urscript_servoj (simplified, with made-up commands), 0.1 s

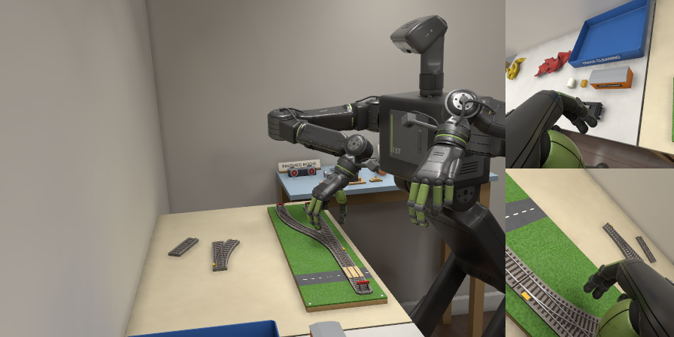R joints 90 18 -102 133 -131 100 -62, 348 -18 76, 1 0 -100, 100 -5 1, 57, tips 15 10 124, 24 83 126, 6 83 125, -10 40 66, -21 39 59. L joints 100 92 -75 136 74 -93 65, 351 377 222, -1 0 -100, -91 -41 1, 45, tips 15 -17 125, 24 -77 125, 7 -78 125, -10 -40 66, -21 -39 59. Torso joints 412. Base. Camera 985 1099 572, -34 -91 -25, -93 37 -7
right: servoj([1.5730, 0.3175, -1.7716, 2.3256, -2.2829, 1.7370, -1.0820])
right: rq_move(103)
right: set_thumb([0.015, 0.010, 0.124])
right: set_index([0.024, 0.083, 0.126])
right: set_middle([0.006, 0.083, 0.125])
right: set_ring([-0.010, 0.040, 0.066])
right: set_little([-0.021, 0.039, 0.059])
left: servoj([1.7410, 1.6073, -1.3038, 2.3807, 1.2903, -1.6285, 1.1369])
left: rq_move(134)
left: set_thumb([0.015, -0.017, 0.125])
left: set_index([0.024, -0.077, 0.125])
left: set_middle([0.007, -0.078, 0.125])
left: set_ring([-0.010, -0.040, 0.066])
left: set_little([-0.021, -0.039, 0.059])
set_torso([0.412])
set_base([0.000, 0.000, 0.0000])

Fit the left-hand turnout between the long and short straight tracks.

right: servoj([1.7064, 0.3221, -1.6806, 2.3416, -2.1012, 1.7393, -1.0953])
right: rq_move(102)
right: set_index([0.024, 0.082, 0.126])
right: set_middle([0.006, 0.082, 0.125])
right: set_ring([-0.010, 0.040, 0.065])
right: set_little([-0.021, 0.039, 0.060])
left: servoj([1.7336, 1.6066, -1.2927, 2.3799, 1.2928, -1.6310, 1.1362])
left: rq_move(135)
left: set_middle([0.007, -0.077, 0.125])
set_torso([0.410])
set_base([0.000, 0.000, 0.0003])
